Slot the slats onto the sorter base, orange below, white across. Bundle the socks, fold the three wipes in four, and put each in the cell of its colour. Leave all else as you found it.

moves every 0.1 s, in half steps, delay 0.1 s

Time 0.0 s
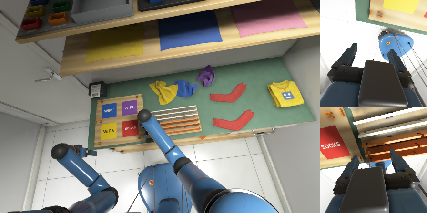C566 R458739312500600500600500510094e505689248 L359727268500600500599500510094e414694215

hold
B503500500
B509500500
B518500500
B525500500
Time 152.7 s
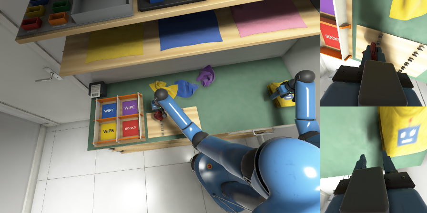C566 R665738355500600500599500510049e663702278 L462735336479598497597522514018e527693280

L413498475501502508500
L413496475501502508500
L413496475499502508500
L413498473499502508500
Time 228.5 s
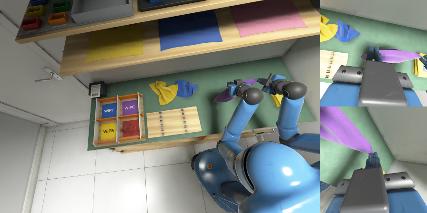C566 R620694364493572569534437570002e649715282 L577693360493572569600500510003e565715274

hold
hold
hold
hold
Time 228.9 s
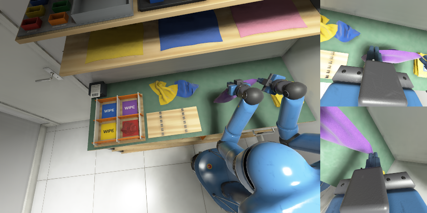C566 R620694364493572569534437570002e649715282 L577693360493572569600500510003e565715274

hold
hold
hold
hold
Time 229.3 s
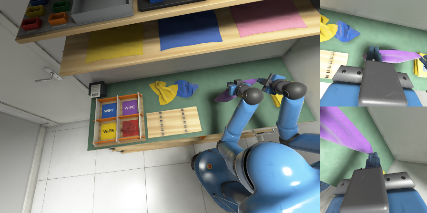C566 R620694364493572569534437570002e649715282 L577693360493572569600500510003e565715274

hold
hold
hold
hold
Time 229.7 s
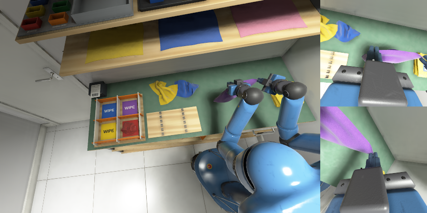C566 R620694364493572569534437570002e649715282 L577693360493572569600500510003e565715274

hold
hold
hold
hold
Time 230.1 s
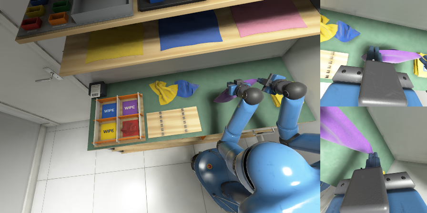C566 R620694364493572569534437570002e649715282 L577693360493572569600500510003e565715274

hold
hold
hold
hold
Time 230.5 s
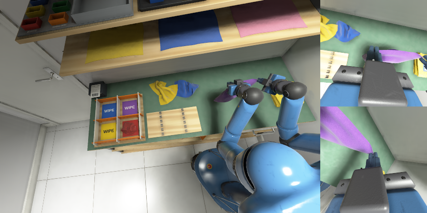C566 R620694364493572569534437570002e649715282 L577693360493572569600500510003e565715274

hold
hold
hold
hold
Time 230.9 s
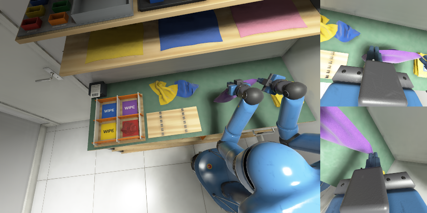C566 R620694364493572569534437570002e649715282 L577693360493572569600500510003e565715274

hold
hold
hold
hold
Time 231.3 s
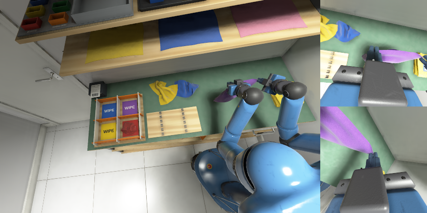C566 R620694364493572569534437570002e649715282 L577693360493572569600500510003e565715274

hold
hold
hold
hold
hold
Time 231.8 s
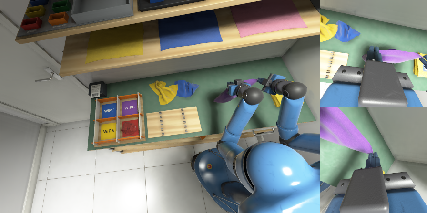C566 R620694364493572569534437570002e649715282 L577693360493572569600500510003e565715274

hold
hold
R497496495502504502500 L499494506502506498500
R491490491505508505500 L498488514504514499500
R486486486507512507500 L497480522506522499500
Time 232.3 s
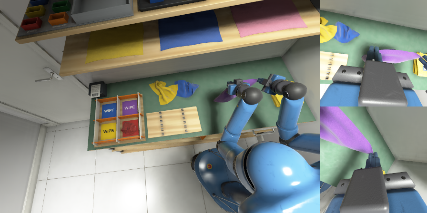C566 R619693362494570571538436567002e649715281 L577691362498571571600500502003e564714275

R483482481508516511500 L497476530510528498500
R481480479510516512500 L497474532510532498500
R481480479510516512500 L497472532510532498500
R483478479510518512500 L497470532510532498500
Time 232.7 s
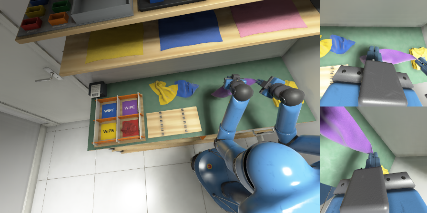C566 R615688358497564576552436556002e647716278 L576685369517565574598499479003e561713280

R483478479508518511500 L497472530510532498500
R481480479508516511500 L497472530510534498500
R481482479510516512500 L496474528510532498500
R486484484509512509500 L497478522509524497500
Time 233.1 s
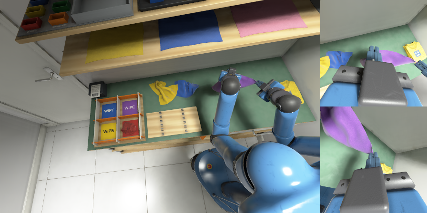C566 R611684353502559581564437544002e644715276 L576680375536559573590500456003e556711286

R492490489505508505500 L498484514504516499500
R497494493 L501492506502508500500
hold
hold
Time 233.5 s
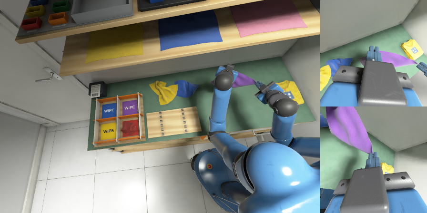C566 R610683352503558582566437542002e643715275 L576678377540558571587500451003e554709289

R500500500 L500498500
L498498500500502500500
hold
L500500500
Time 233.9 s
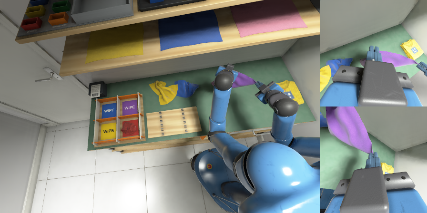C566 R610683352503558582566437542002e643715275 L575678377540558571587500451003e554709289

hold
hold
hold
hold
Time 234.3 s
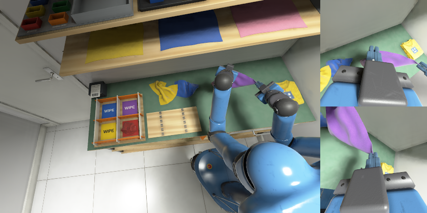C566 R610683352503558582566437542002e643715275 L575678377540558571587500451003e554709289

hold
hold
hold
R500504510498498500500 L499506504498498500500
R501510520496496497500 L497512508496494501500
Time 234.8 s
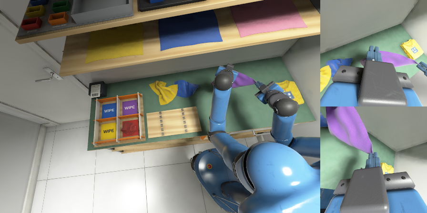C566 R610683353502558581565437543002e643715276 L575679377540558571587500451003e554709289

R503518533495492495500 L496518514496490501500
R504522543491488493500 L493526519493486503500
R502526553489484490500 L492532523489484504500
R503530559490484488500 L492534527489482504500
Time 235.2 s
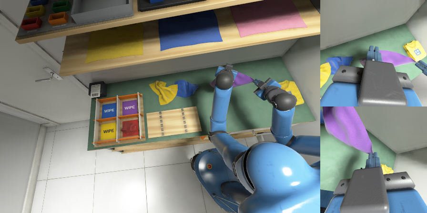C566 R611688361500562578559437550002e644714280 L574683380533562571591500459003e556709289

R505532559490484488500 L490536527489482504500
R503532559490482488500 L490536525489482504500
R503532559488480488500 L491536521489480504500
R506536555488482488500 L492540515487480504500
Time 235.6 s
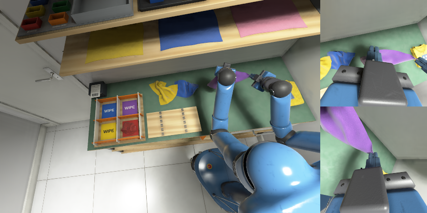C566 R611695374496569572546437563002e644712287 L572691386521569569596500472003e558708290

R506544539487484490500 L493548505487482504500
R505550519489488492500 L495556493489482506500
R505552497492494497500 L498558475491486507500
R503550478494498499500 L500556462493492507500
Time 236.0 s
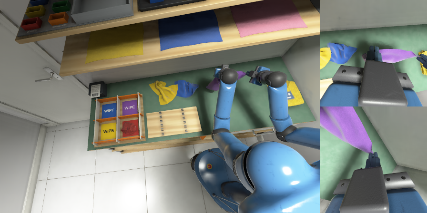C566 R612705382494576565534440573002e646712289 L571703387509576565599502485003e560710286

R503548468494498499500 L501554454495494505500
R503548464494500499500 L501554452495494505500
R503550466494500499500 L501556454493494505500
R503552466492500499500 L503556454493494505500
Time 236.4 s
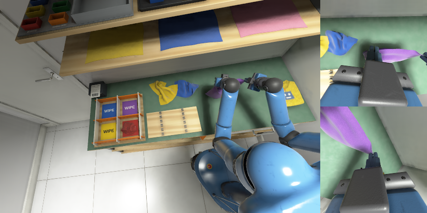C566 R613716375494578562534443575002e650716280 L571715377502579562599505490003e560715274

R503552466492500499500 L503554454495494505500
R503550464494500499500 L503554452495494505500
R504548460494500499500 L504552450493496505500
R504548458492500499500 L504550450493498505500
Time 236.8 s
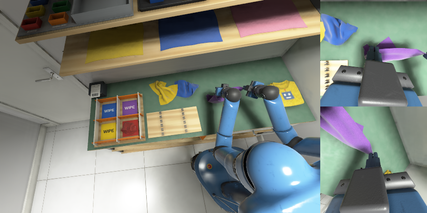C566 R614728367494582558533447578002e655718272 L572728366496581558599509494003e559718262

R505550456490500500500 L504550448493500503500
R505552454490500500500 L504550448491502503500
R503552452490498499500 L504548446491504503500
R504550450490498499500 L504548446494504501500
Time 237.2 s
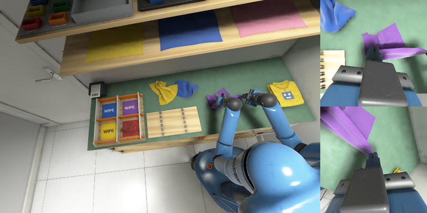C566 R615739357495585552533453582002e659719264 L572739355494584554599511492003e556719250

R506550450490500499500 L506548444494504501500
R506548450490500499500 L506546446491504503500
R505544456490500500500 L503542452491504503500
R504538462492500501500 L504536458494504501500
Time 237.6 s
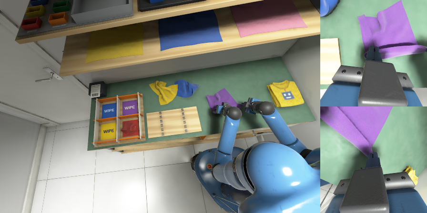C566 R616750346495589545532458585002e664719256 L574749343495587549599512489003e553719239

R502530472494500499500 L503528468
R503520480496500499500 L501520478498502502500
R501510490 L500510490
hold
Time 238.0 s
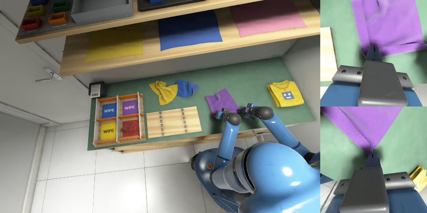C566 R617756341495591542532462587002e667719254 L574755337495588547598513486003e551718235

R500500500
hold
R500498500500500500528
hold
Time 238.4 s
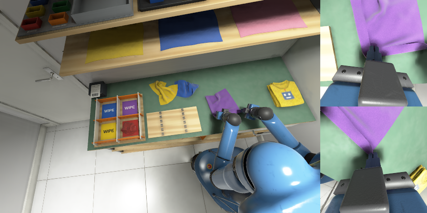C566 R617756340495591542532462587002e667719254 L574755337495588547598513486003e551718235

hold
hold
hold
hold
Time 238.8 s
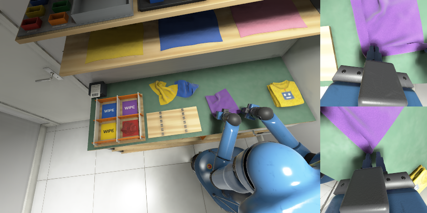C566 R617756341495591542532462587030e667719254 L574755337495588547598513486003e551718235

hold
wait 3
R505484495
R509466491500500500503
R517450494498496502500
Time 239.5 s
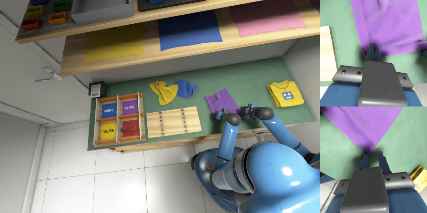C566 R618753340495591542532462587030e667719253 L574755337495588547598513486003e551718235

R523440506493490503510
R528448529487484504500
R529464549483478507508 L500500500
R529472559480474509500
